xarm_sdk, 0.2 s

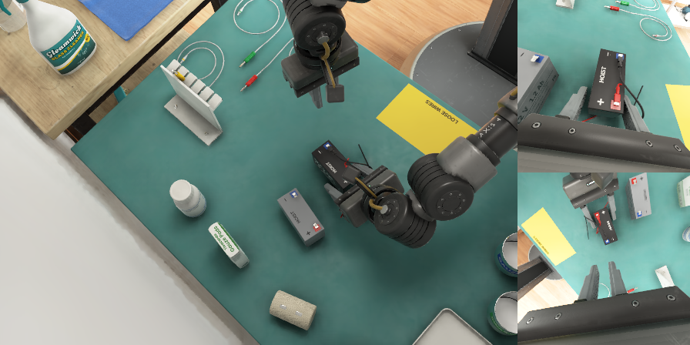R 645 -66 1020, 3 7 -100, 95 -31 0, 18. L 689 15 842, -13 -72 -68, -98 18 0, 58. Camera 951 252 1831, -15 -35 -92, -69 71 -15
right.set_servo_cartesian([645.3, -65.9, 1020.0, 179.7, -4.1, 71.8])
right.set_gripper_position(140)
left.set_servo_cartesian([689.3, 15.4, 842.4, 179.7, -47.4, -99.9])
left.set_gripper_position(447)

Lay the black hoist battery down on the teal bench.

right.set_servo_cartesian([645.5, -65.7, 1019.9, 179.7, -4.0, 71.8])
left.set_servo_cartesian([691.4, 33.0, 859.5, 179.7, -47.4, -99.6])
